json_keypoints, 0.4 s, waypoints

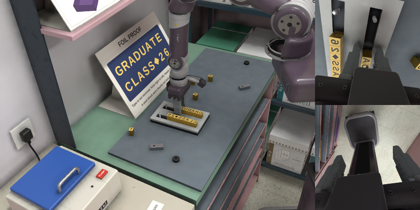R 237 -98 1153, 0 0 -100, 0 -100 0, 94. L 205 515 909, 0 0 -100, 89 -45 0, 30. Base. Camera -892 524 1783, 79 6 -61, 2 -100 -7
{"right": {"points": [236.9, -97.3, 1272.7, 236.7, -40.6, 1152.6, 236.7, -154.6, 1152.8]}, "left": {"points": [204.6, 515.4, 1028.8, 227.3, 504.1, 908.8, 182.5, 526.8, 908.7]}, "base": [0.0, 0.0, 0.000]}

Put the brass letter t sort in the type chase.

{"right": {"points": [236.8, -97.5, 1272.7, 236.7, -40.6, 1152.6, 236.7, -154.6, 1152.7]}, "left": {"points": [203.8, 515.9, 1039.2, 226.5, 504.7, 919.3, 181.8, 527.3, 919.1]}}
